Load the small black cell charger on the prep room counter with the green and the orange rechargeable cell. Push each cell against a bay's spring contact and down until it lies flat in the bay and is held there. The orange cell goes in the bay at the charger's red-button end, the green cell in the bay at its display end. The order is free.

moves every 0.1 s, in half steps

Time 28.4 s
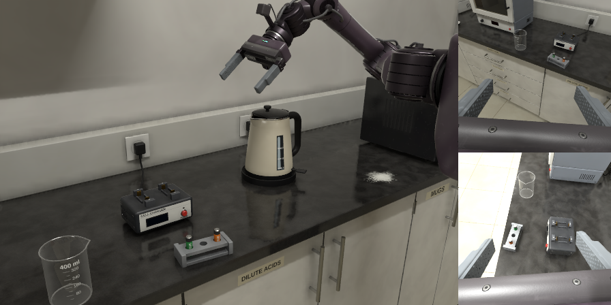C519 R501544491437563455434487574110e605538543 L568548361420541544550505587110e678565310

R504498499500500500460 L504498499
R501504494500504498460
R496514484499512496460
R492526475499522492500 L502500500
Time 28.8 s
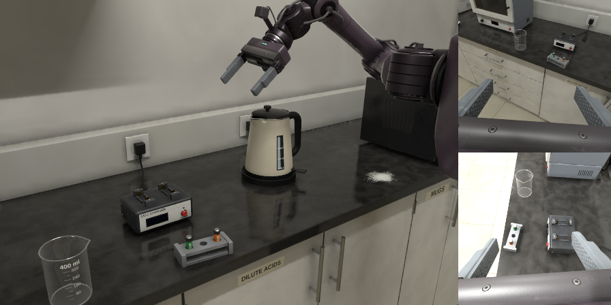C519 R501546489437564457437488576099e604538543 L568547361420541544550505587110e678565310

R489534465498528488460
R488538459500532486460
R488540459500532486465e450456501
R490540461498532486500e447448497
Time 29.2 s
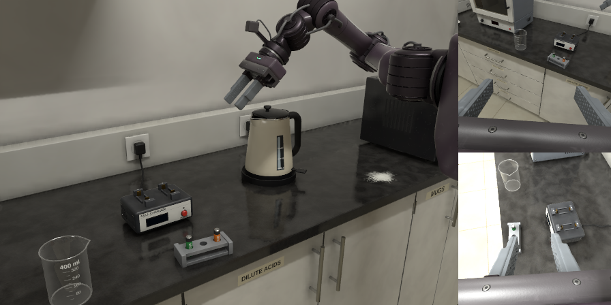C519 R497555480435572474458495590037e596532543 L568548361420541544550505587110e678565310

R490540461498532486500e434446493
R490538461498532486500e419446485
R490540461498532486500e408452477
R490540459498534486500e397462470
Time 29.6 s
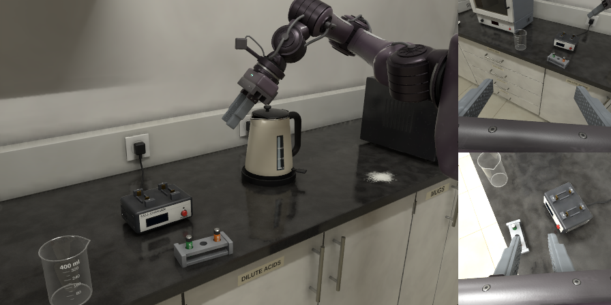C519 R494564471439578488481500598036e579520541 L568548361420541544550505587110e678565310

R490542461498534486500e383490460
R493538467498528488500e399504460
R497534478499520490500e432498465
R500530486499516492500e456486472
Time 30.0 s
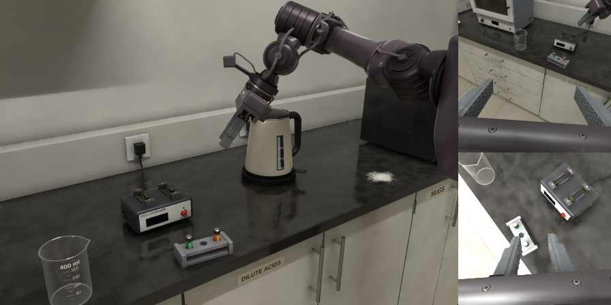C519 R492572464444583498499501600036e559518533 L568548361420541544550504587110e678565310

R500526486499516494500e460482471
R500530486499516494500e463476469
R500540484499516492500e468458460
R497546482499516492500e475434453
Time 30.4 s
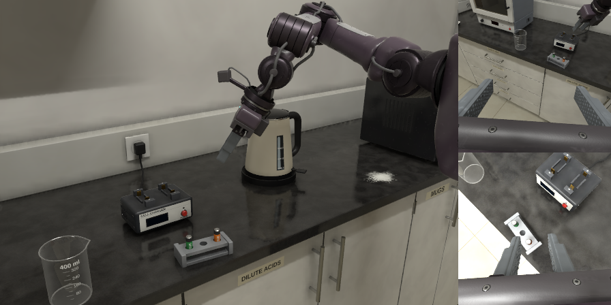C519 R491579461449586504512502599036e551512526 L568548361420541544550505587110e678565310

R499550482499518492500e473426439
R499564480501522490500e459434421
R499584478498526486500e443462411
R499582480498524488500e445490425
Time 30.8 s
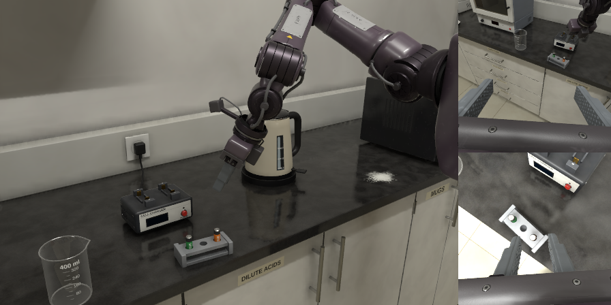C519 R490596456459590513531500595036e543499510 L568548361420541544550505587110e678565310

R500562486499518492500
R503534494
R504510501500502498500
hold
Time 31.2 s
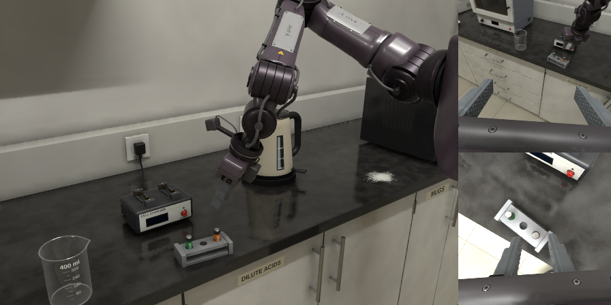C519 R490603454462591515537500593036e537499502 L568548361420541544550505587110e678565310

hold
hold
hold
R498518502500500500491
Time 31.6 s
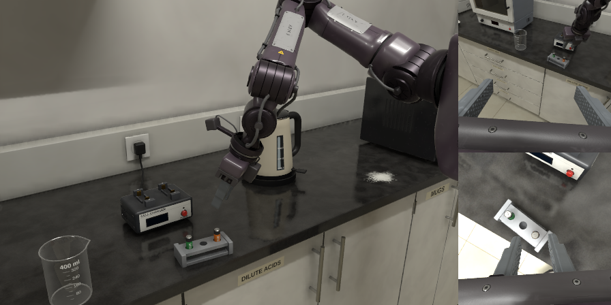C519 R490603454462591515536500593036e537499502 L568548361420541544550504587110e678565310

R495540505
R491556505
R489562506
R492552503
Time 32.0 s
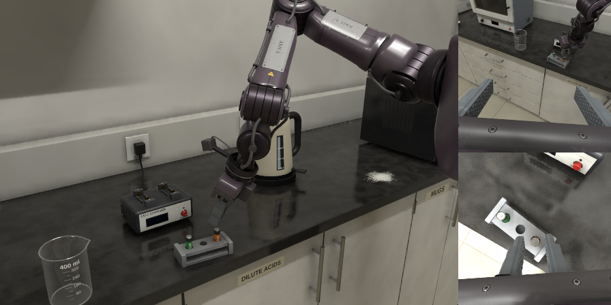C519 R487616455463591516537499593027e532503498 L568548361420541544550505587110e678565310

R498538502
R500528502
R502524502
R502512502
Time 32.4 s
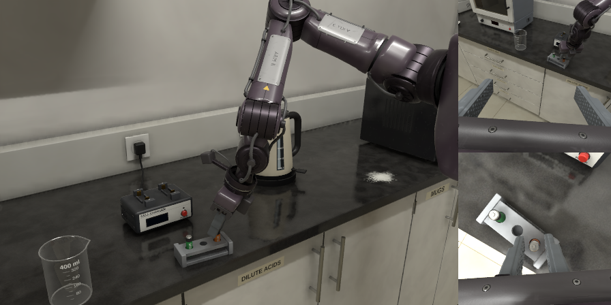C519 R487622455462591515536499593027e530506496 L568548361420541544550505587110e678565310

R502502500
hold
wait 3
R504496501
hold
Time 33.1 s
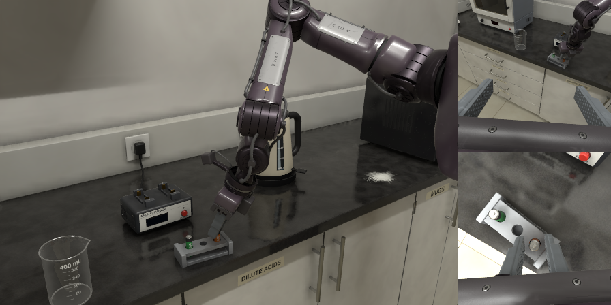C519 R487622455462591515536500593027e530507496 L568548361420541544550505587110e678565310

hold
hold
R502500502500500500483
hold
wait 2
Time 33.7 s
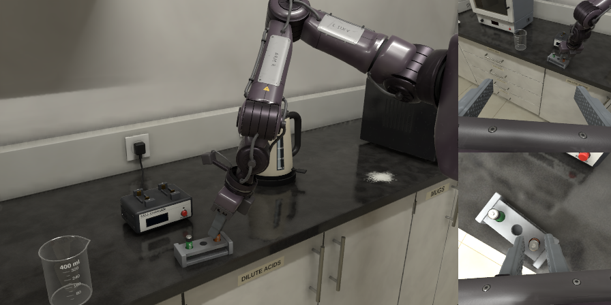C519 R487622455462591515536499593027e530507496 L568548361420541544550505587110e678565310

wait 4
R502498500500500500496
R502498500500500500504
hold
hold
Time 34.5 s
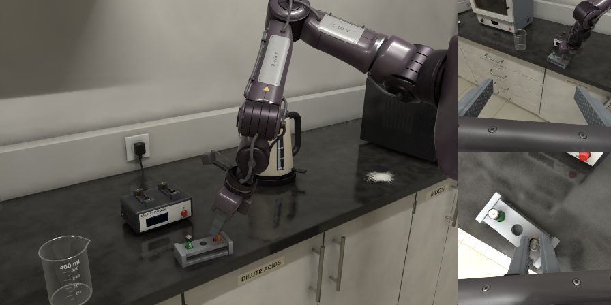C519 R487622455463591515536499593013e530507496 L568548361420541544550505587110e678565310

R502474502500500502507
R502450502
R501434504500502500500
R495430511500506500500
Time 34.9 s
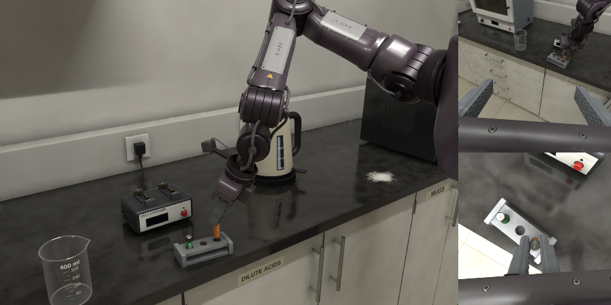C519 R487613455462591515537500593013e533503499 L568548361420541544550505587110e678565310

R483434525502516502500
R469444541503526504500
R460458548505532505500
R459470552505534505500
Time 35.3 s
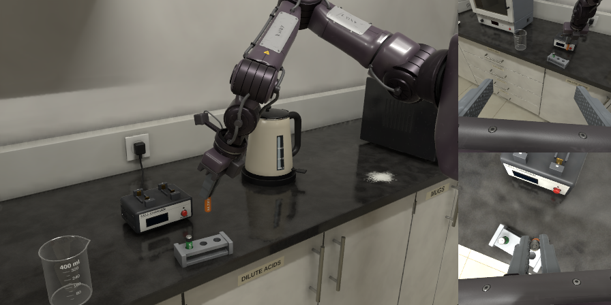C519 R481601463463590523552499585013e536500502 L568548361420541544550505587110e678565310

R457478555505534505500
R458484558505534505500
R456492559505534505500
R457496556505532505500
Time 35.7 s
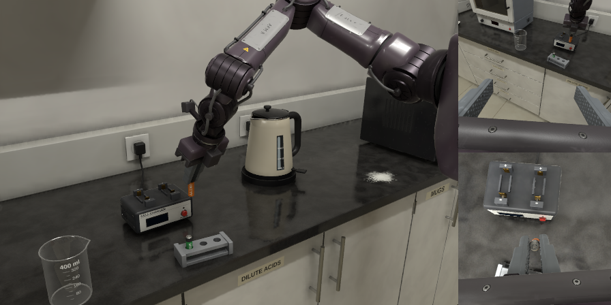C519 R471598475468588535573499568013e535500499 L568548361420541544550505587110e678565310

R466498547503526504500
R476498534503520504500
R488496518
R499496504500502502500
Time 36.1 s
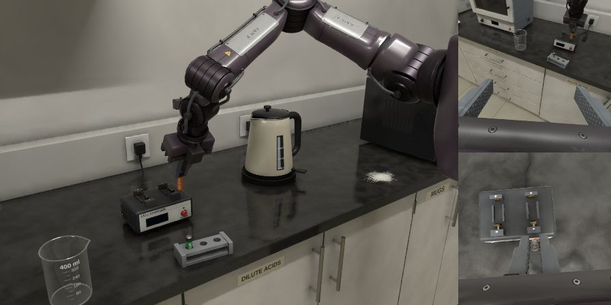C519 R464598483472587542582499557013e533501496 L568548361420541544550505587110e678565310

hold
hold
R502514500
R498530502
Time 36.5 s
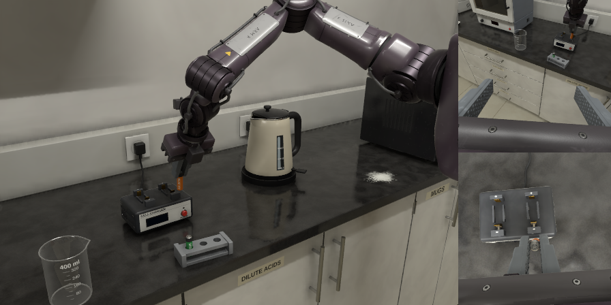C519 R465599483472587541582500557013e532501496 L568548361420541544550505587110e678565310

R497530505
R497524508
R489512524
R479502537
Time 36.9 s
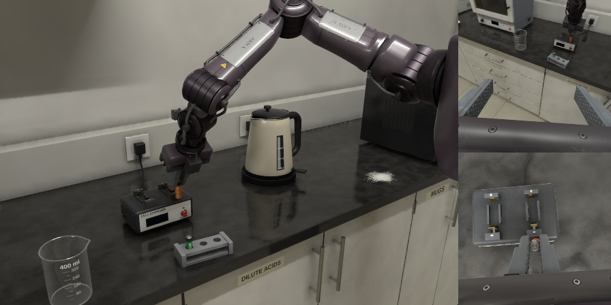C519 R463605484472587541582500557013e531504496 L568548361420541544550504587110e678565310

R476500542
R475502540
R477508536
R480512531
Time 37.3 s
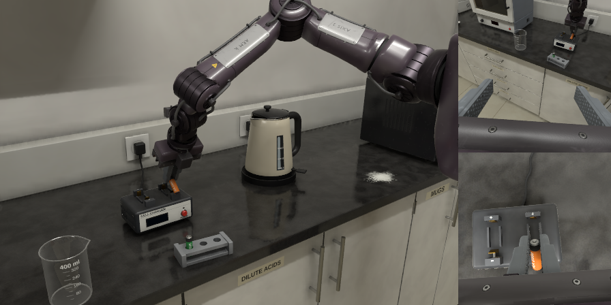C519 R457606494472587541582500557013e531506497 L568548361420541544550505587110e678565310

R486516526
R489518522
R493522519
R494520515
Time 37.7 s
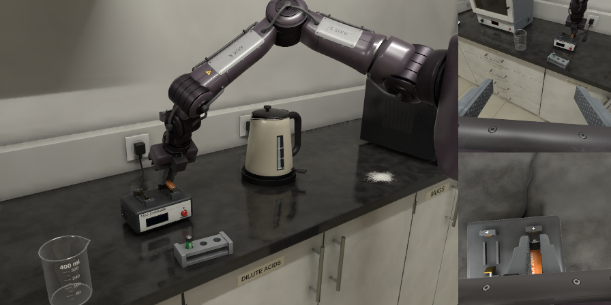C519 R453610499472587541582500557014e529509497 L568548361420541544550505587110e678565310

R497518508
R500514502
R502508500
hold
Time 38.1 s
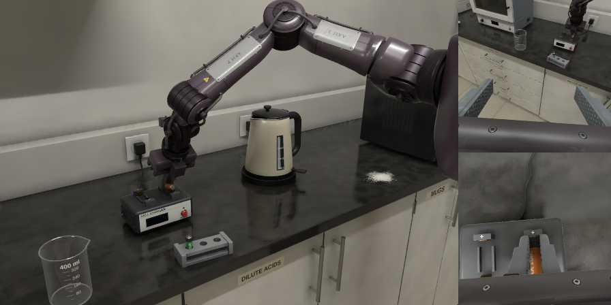C519 R452614500472587541582500557013e528511496 L568548361420541544550505587110e678565310

hold
R504498499
hold
R504498499500500500510
R504498499500500500505
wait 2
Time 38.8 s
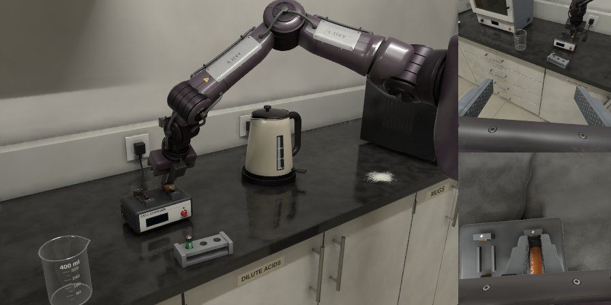C519 R453614500472587541582500557017e528511496 L568548361420541544550505587110e678565310

hold
hold
R504492499
R505482495
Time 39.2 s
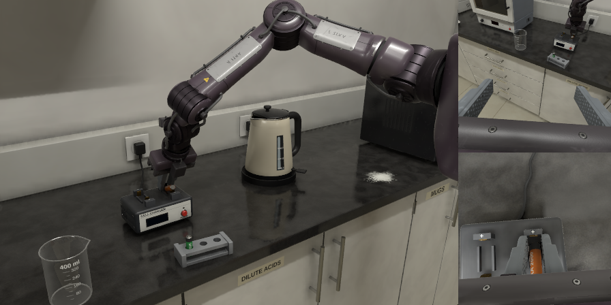C519 R453614500472587541582500557018e528511497 L568548361420541544550505587110e678565310

R509472491
R514466484
R519468477500500500491
R522474473
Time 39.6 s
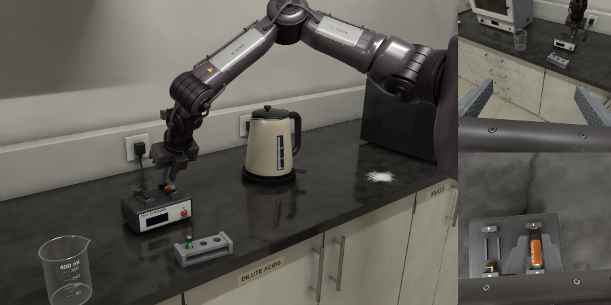C519 R455608496472587541582500557018e530507497 L568548361420541544550505587110e678565310

R522486473
R519500475
R512512486
R504518501
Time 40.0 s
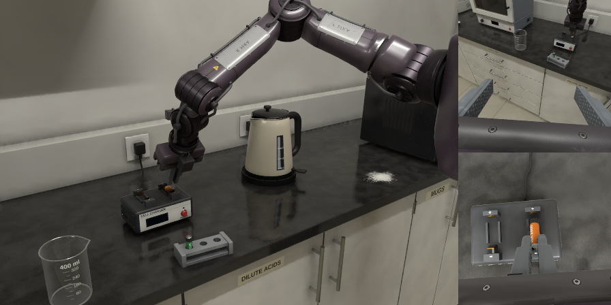C519 R458607491472587541582500557008e530506496 L568548361420541544550505587110e678565310

R497512508
R495502511
R495496511
R495492511
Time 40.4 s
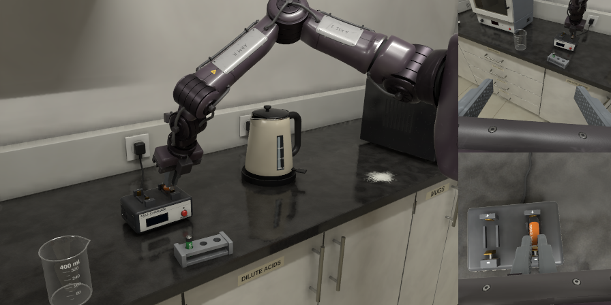C519 R457609493472587541582500557008e530507496 L568548361420541544550505587110e678565310

R497498510
R499510506
R502518502
R504518497
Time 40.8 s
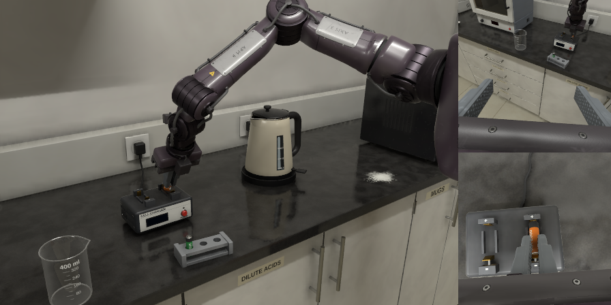C519 R456611495472587541582500557008e529508496 L568548361420541544550505587110e678565310

R504520497
R502520500
R502516502
hold
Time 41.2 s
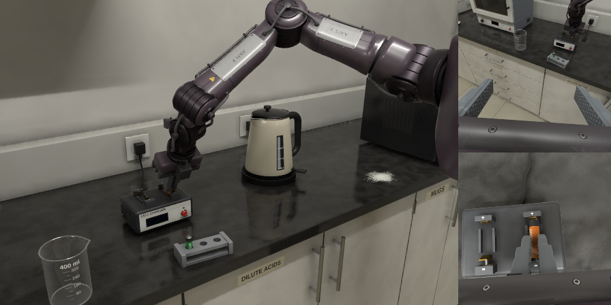C519 R456613494471586542582500557008e528509495 L569548361420541544550505587110e678565310

hold
hold
R506492497
R511470490
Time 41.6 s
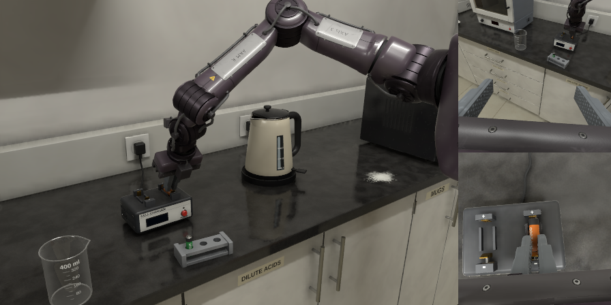C519 R457612494472587541582500557008e529509495 L568548361420541544550504587110e678565310

R515444478500498500500
R525436462498492500527
R536462438498480498500
R541498419497472494500
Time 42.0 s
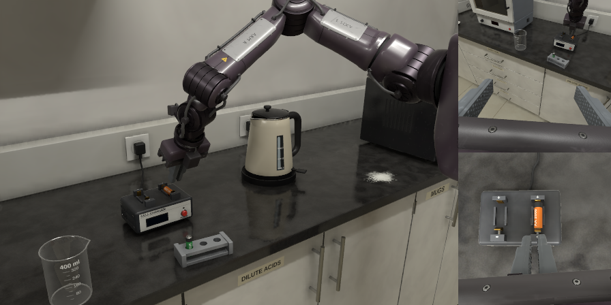C519 R462603483468587537576500565008e532503498 L568547361420541544550505587110e678565310

R540516412497468494500
R538520412497468494500e494500485
R540520412495468495500
R542520411495468497500
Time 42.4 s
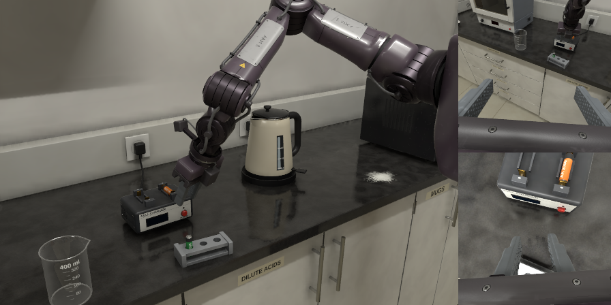C519 R471608463464590526557499582035e531502494 L568548361420541544550504587110e678565310

R542518413495468497500
R543516417495468495500
R533512433495474497500
R524510452498482498500
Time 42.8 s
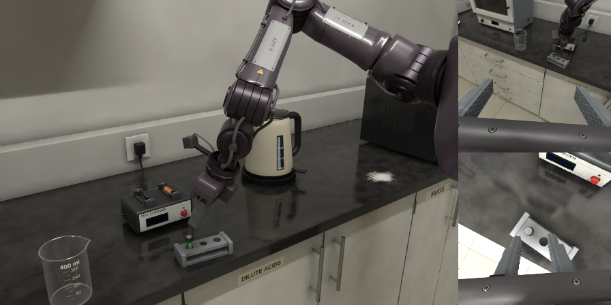C519 R478611447462591516539500592035e530501489 L568548361420541544550505587110e678565310

R513506476
hold
hold
hold
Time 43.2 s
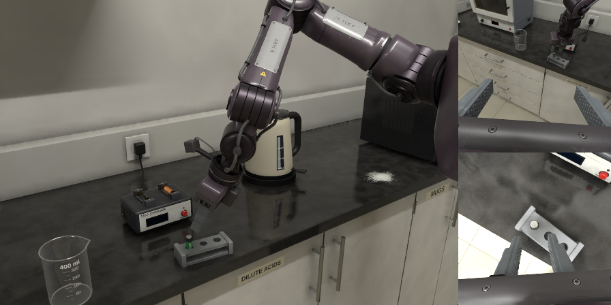C519 R479612445462591515537500593035e529501487 L568548361420541544550505587110e678565310

R502498502
R498500502500500500492
R483510508
R470524514
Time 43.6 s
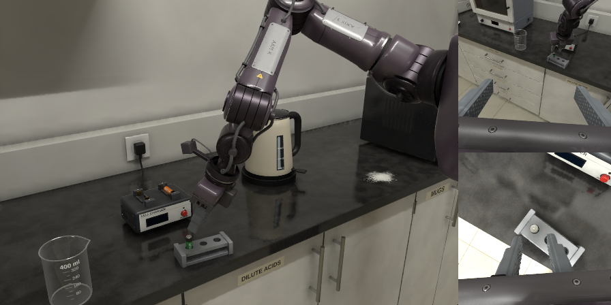C519 R477613445462591515537500593033e529502487 L568548361420541544550505587110e678565310

R470530514
R477532511
R489530506
R498526502
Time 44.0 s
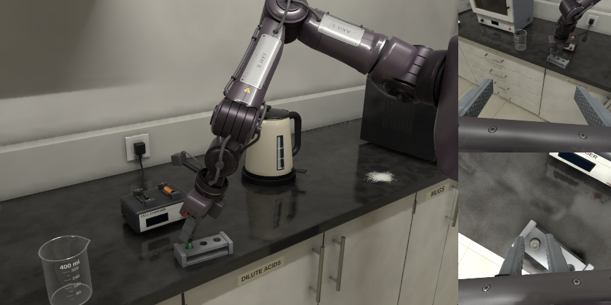C519 R472621447462591515537500593027e526506485 L568548361420541544550505587110e678565310

R504514501
hold
R502498502
hold
R500498500500500500483
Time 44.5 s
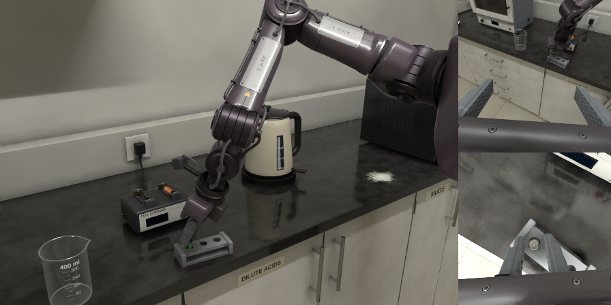C519 R472622448462591515537500593027e526507484 L568548361420541544550505587110e678565310

hold
hold
hold
hold
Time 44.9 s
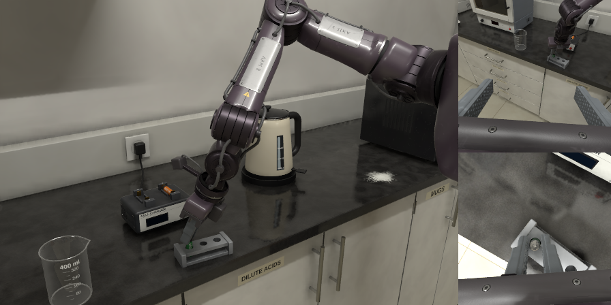C519 R472622447462591515537500593017e526507484 L568548361420541544550504587110e678565310

hold
R502498502500500500496
R502498502500500500496
R502498502500500500504
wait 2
R502476500498500500507
R502452502
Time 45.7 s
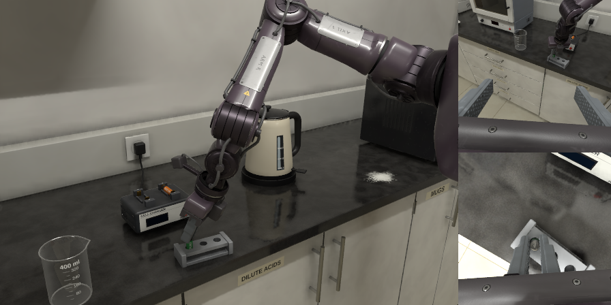C519 R472620447462591515537500593013e526506485 L568548361420541544550504587110e678565310

R501436504500502500500
R497430508502506502500
R485432520502516502500
R471444536503526504500
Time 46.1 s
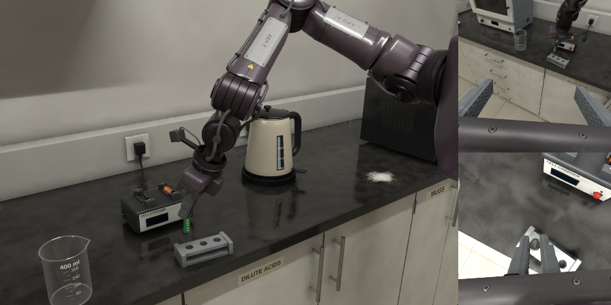C519 R470606450462591518542500591013e530500489 L568548361420541544550505587110e678565310

R462458546505532503500
R458468548505534505500
R458478548505534505500
R459486552505534505500
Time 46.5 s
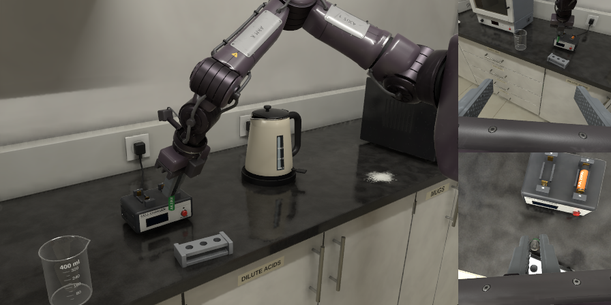C519 R461599460466589529564499577013e530499486 L568548361420541544550504587110e678565310

R457492555505534505500
R457496553503532506500
R466498543503526504500
R476498532503518504500
